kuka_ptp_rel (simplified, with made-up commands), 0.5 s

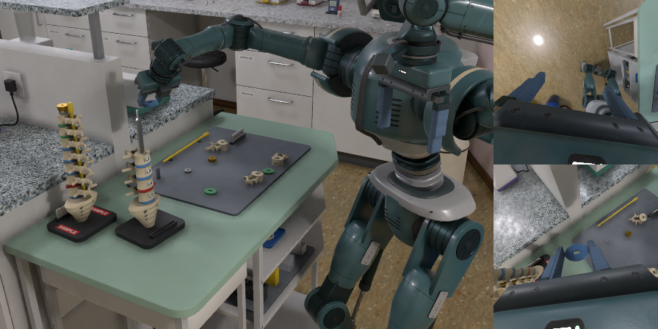R joints 105 57 -101 91 -121 108 108, 511 -465 1107, 10 -66 -74, -99 -15 0, 45. L joints -2 124 32 107 -47 103 -147, 323 334 1261, 0 0 -100, 0 -100 0, 110. Torso joints 429. Base. Camera 954 999 1639, -40 -80 -44, -89 46 -2

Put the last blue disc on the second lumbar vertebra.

R: PTP_REL {A1 4.59, A2 -17.89, A3 -0.26, A4 -11.89, A5 4.70, A6 -1.73, A7 -6.33}
R: GRIP(41.7)
L: PTP_REL {A1 -0.02, A2 0.07, A3 0.03, A4 -0.05, A5 0.05, A6 0.02, A7 -0.01}
